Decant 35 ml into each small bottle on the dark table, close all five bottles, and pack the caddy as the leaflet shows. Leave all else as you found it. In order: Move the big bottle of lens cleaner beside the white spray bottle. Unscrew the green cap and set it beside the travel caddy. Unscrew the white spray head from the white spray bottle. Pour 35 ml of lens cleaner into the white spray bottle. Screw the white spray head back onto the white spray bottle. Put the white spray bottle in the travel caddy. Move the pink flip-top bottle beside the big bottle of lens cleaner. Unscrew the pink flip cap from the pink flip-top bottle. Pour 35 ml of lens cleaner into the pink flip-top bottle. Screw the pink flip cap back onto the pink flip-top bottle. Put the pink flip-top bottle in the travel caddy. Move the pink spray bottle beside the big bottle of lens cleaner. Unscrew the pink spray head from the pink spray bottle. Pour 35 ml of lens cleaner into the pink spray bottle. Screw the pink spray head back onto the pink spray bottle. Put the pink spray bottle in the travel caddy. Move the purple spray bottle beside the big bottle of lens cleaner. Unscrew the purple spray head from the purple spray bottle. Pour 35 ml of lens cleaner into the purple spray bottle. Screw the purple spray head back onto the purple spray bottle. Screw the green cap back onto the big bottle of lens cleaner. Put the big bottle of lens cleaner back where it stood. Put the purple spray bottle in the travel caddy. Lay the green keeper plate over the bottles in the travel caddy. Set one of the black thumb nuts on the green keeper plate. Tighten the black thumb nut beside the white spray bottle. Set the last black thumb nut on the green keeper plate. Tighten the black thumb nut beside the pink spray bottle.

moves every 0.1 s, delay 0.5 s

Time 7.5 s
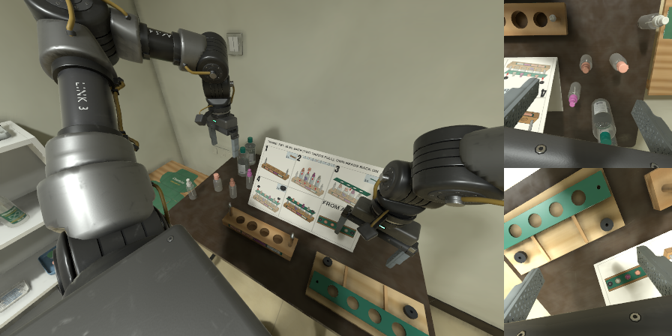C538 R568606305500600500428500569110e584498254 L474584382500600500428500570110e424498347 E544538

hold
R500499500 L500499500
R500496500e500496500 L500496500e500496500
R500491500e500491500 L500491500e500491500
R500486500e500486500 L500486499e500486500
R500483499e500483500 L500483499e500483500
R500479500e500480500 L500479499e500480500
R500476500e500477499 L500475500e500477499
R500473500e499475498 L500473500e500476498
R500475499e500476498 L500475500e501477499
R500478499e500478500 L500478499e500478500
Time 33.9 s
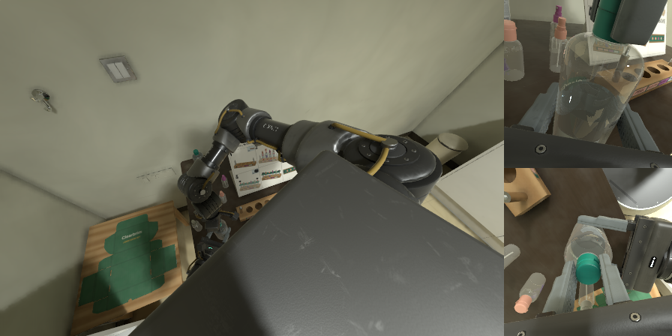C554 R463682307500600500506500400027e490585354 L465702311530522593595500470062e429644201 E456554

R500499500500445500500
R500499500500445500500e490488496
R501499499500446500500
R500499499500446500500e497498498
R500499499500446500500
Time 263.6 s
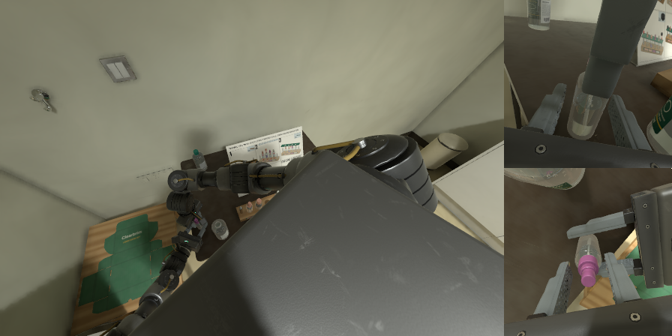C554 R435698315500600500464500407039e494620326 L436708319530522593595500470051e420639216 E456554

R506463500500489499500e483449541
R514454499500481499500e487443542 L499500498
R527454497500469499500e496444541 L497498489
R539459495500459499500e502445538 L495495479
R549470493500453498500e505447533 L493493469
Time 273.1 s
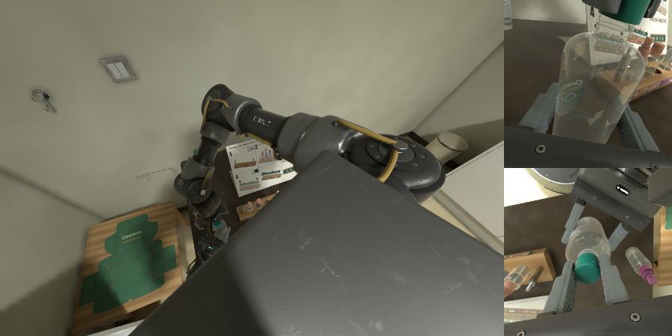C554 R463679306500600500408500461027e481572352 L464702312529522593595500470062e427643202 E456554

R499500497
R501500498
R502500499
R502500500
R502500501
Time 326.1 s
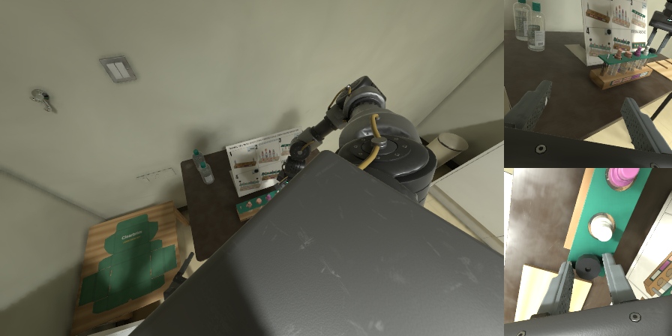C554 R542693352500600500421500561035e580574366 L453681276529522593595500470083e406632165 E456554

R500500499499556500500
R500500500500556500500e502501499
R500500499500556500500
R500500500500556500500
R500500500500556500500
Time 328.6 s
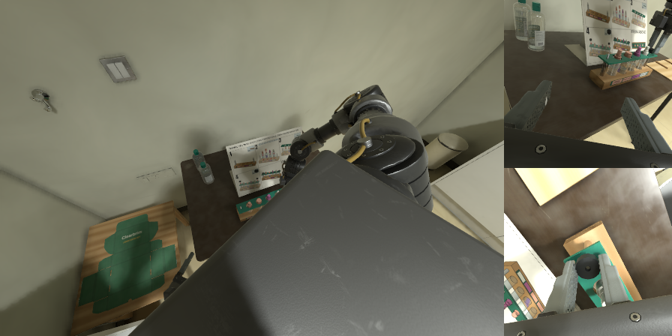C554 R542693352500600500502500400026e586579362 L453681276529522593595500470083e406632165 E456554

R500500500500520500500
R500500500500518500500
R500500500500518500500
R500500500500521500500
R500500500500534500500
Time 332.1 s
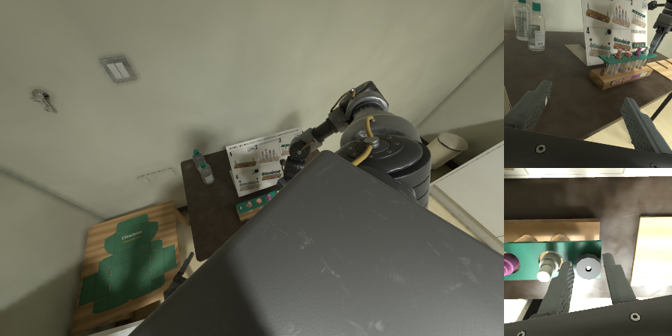C554 R542694352500600500578500563035e583577364 L453681276529522593595500470083e406632165 E456554

R501500500500445500500
R500499500500445500500e494496504
R500500500500448500500
R499500500500466500500
hold
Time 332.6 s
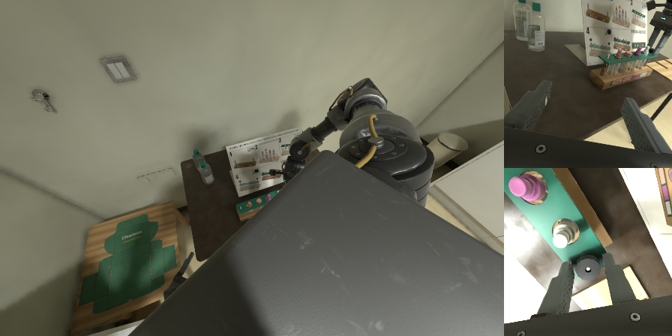C554 R542694352500600500489500599035e581575365 L453681276529522593595500470083e406632165 E456554

hold
hold
R500500500500522500482
R500500500500544500500
R501500500500555500500
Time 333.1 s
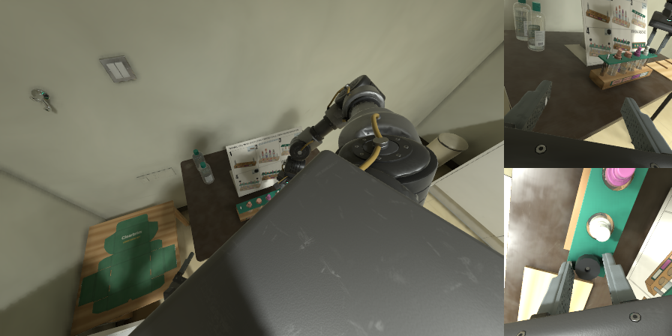C554 R542693352500600500421500562035e579574366 L453681276529522593595500470083e406632165 E456554

R500500500500556500500
R500500500500556500500e502501499
R500500500500555500500
R500500500500556500500
R500500500500556500500
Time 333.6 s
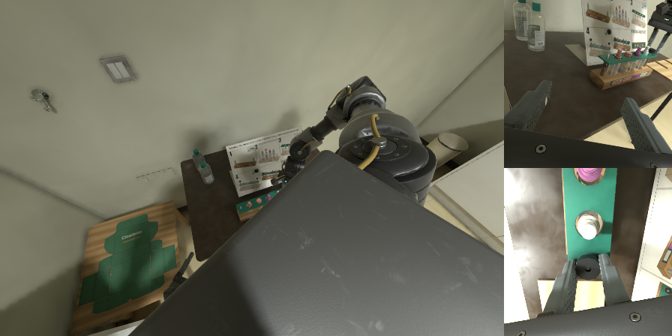C554 R542693352500600500460500592026e581575366 L453681276529522593595500470083e406632165 E456554

R500500499500556500500
R500500499500555500500
R500500499500555500500e501501499
R500500500500556500500
R500500500500556500500
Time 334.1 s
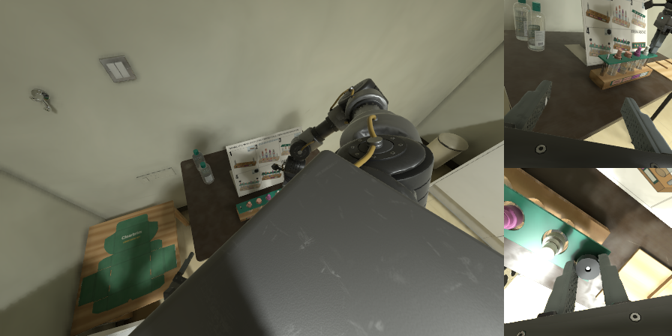C554 R542693352500600500547500588026e582576365 L453681276529522593595500470083e406632165 E456554

R500500500500556500500
R500500500500555500500
R500500500500556500500e500500500
R499500500500556500500
R499500500500556500500
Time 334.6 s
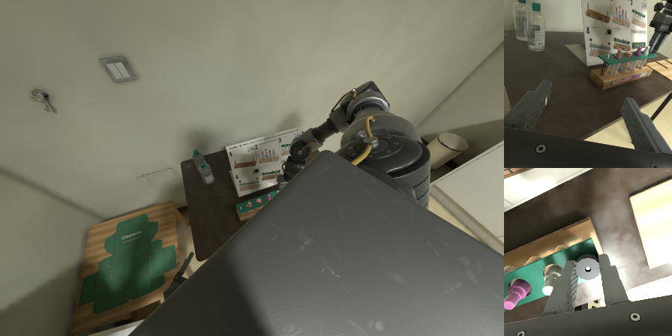C554 R543694352500600500600500498026e584577363 L453681276529522593595500470083e406632165 E456554

R499500500500555500500
R500500500500556500500
R500500500500555500500
R500500500500555500500
R500500500500556500500e500500500
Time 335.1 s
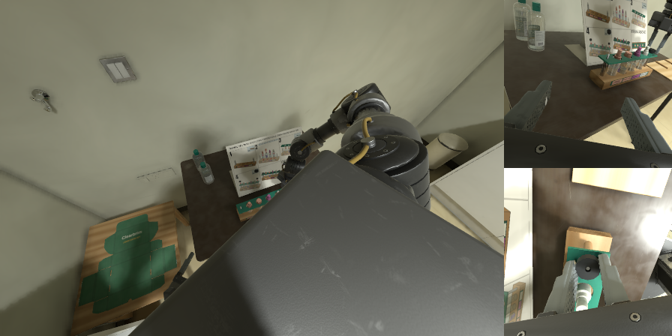C554 R542694352500600500553500415026e585578363 L453681276529522593595500470083e406632165 E456554

R500500500500556500500
R500500500500556500500
R500500500500556500500
R500500500500555500500
R500500500500552500500
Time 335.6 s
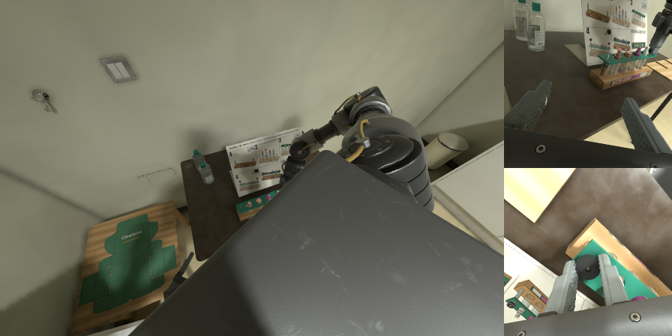C554 R542694352500600500467500406026e586579361 L453681276529522593595500470083e406632165 E456554

R500500500500533500500
R500500500500514500500
hold
hold
R500500500500478500510
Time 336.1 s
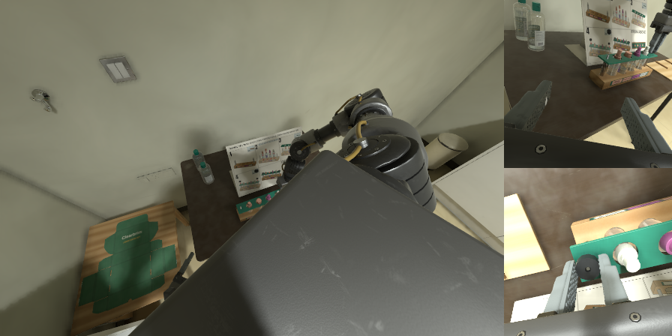C554 R542694352500600500403500476026e587580361 L453681276529522593595500470083e406632165 E456554

R500499500500456500509e497496503
R500499500500445500500
R499500500500444500500
R500500500500444500500
R500500500500444500500
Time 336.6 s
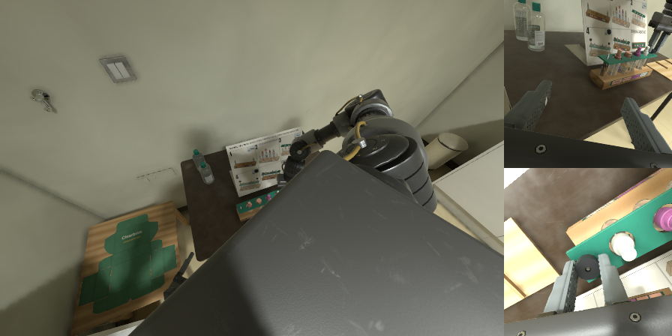C554 R542694352500600500400500494026e587581360 L453681276529522593595500470083e406632165 E456554

R500500500500443500500e497497503
R500500500500444500500
R500500500500444500500
R500500500500445500500
R500500500500444500500
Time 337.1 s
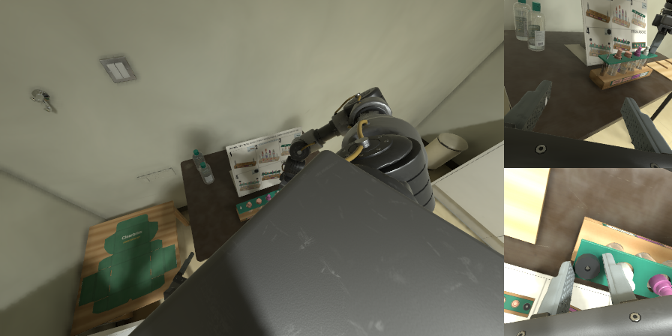C554 R542694352500600500448500414035e586580361 L453681276529522593595500470083e406632165 E456554

R500500500500444500500e496497503
R500500499500444500500
R499499500500445500500
R500500499500444500500
R500500500500444500500
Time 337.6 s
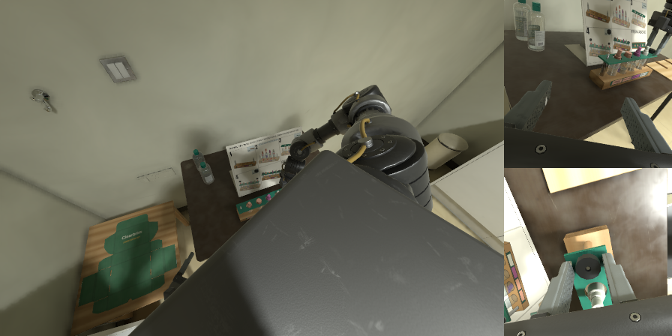C554 R542694352500600500544500410035e585579362 L453681276529522593595500470083e406632165 E456554

R500500500500444500500e496497503
R500500500500445500500
R500500500500445500500
R500500500500444500500
R500499500500444500500e497496503
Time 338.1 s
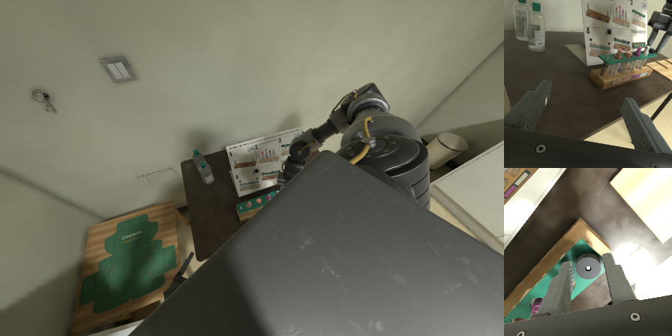C554 R542694352500600500599500489035e584578363 L453681276529522593595500470083e406632165 E456554

R500499500500445500500
R500500500500445500500
R500500500499445500500
R500500500499444500500e496497503
R500500500500444500500
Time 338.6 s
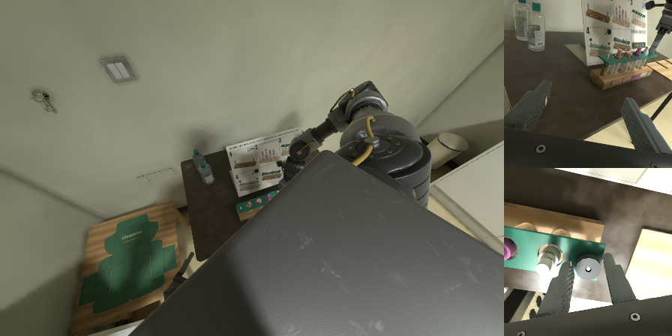C554 R542694352500600500555500583035e582577365 L453681276529522593595500470083e406632165 E456554

R500500500500444501500
R500500500500449500500e496496503
R501500500500467500500
R500500500500486500500
hold
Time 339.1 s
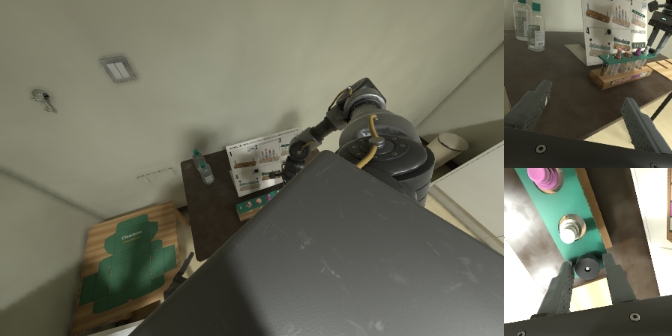C554 R542694352500600500469500595035e581575365 L453681276529522593595500470083e406632165 E456554

hold
R500499500500523500482
R500499500500545500500
R500500499500555500500
R499500500500556500500
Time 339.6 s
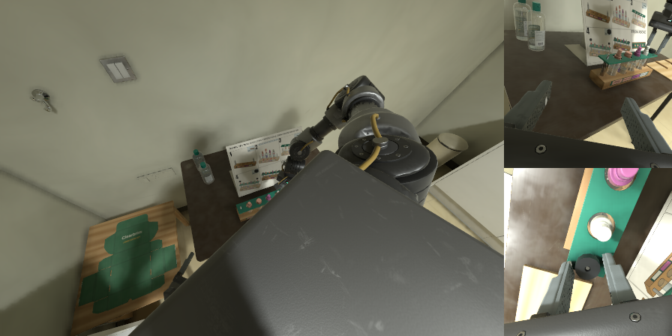C554 R542694352500600500421500561035e579574366 L453681276529522593595500470083e406632165 E456554

R499502500500556500500e502502499
R499503500500556500500
R499504500500556500500
R499505500500556500500
R500507500500556500500
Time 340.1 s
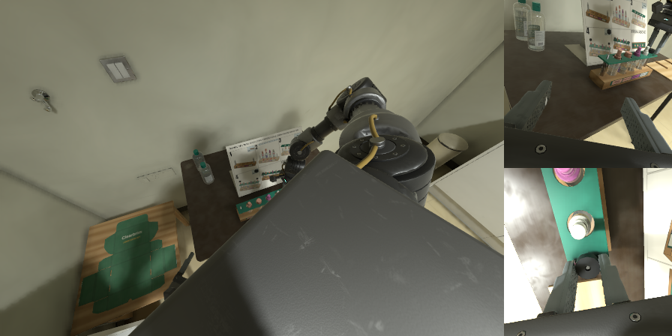C554 R542694352500600500470500595026e581575365 L453681276529522593595500470083e406632165 E456554

R500508500500556499500e497506500
R500508500500555499500
R500508500500555499500
R500508500500555500500
R500508500500556500500
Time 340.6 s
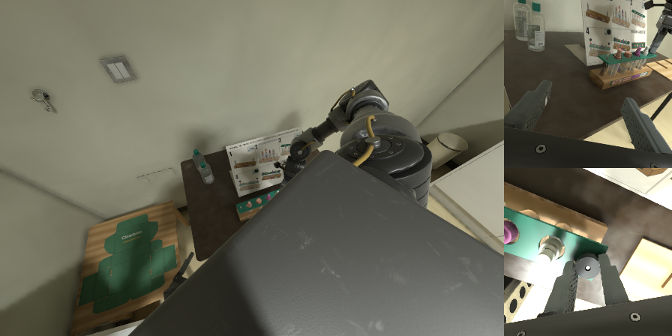C554 R542694353499600500571501570026e583577364 L453681276529522593595500470083e406632165 E456554

R500508500500556500500
R500508500500555500500e498505499
R500508500500556500500e497505500
R500508500500556500500
R500508500500556500500
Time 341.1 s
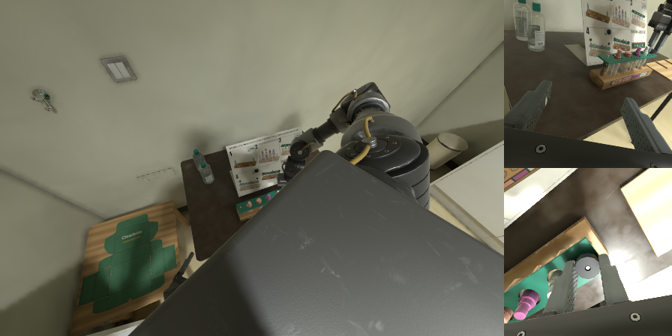C554 R542693353500600500598500478026e584578364 L453681276529522593595500470083e406632165 E456554

R500508500500556500500
R500508500500556500500
R500508500500556500500
R500508500500556500500e499505499
R500508500500556500500e498505499
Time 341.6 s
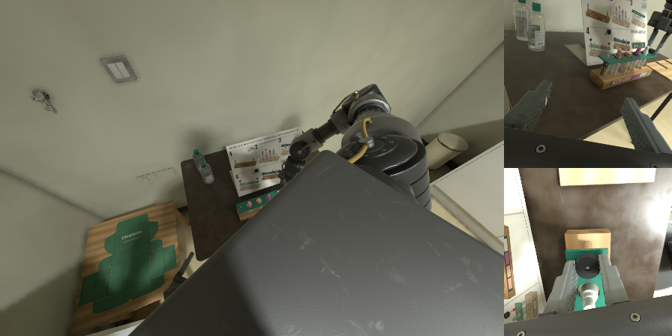C554 R542693353500600501544500410026e585578363 L453681276529522593595500470083e406632165 E456554

R500508500500556500500e499506498
R500508500500556500500e500506498
R500508499500556500500
R500508499500552500500
R500501501500487500500
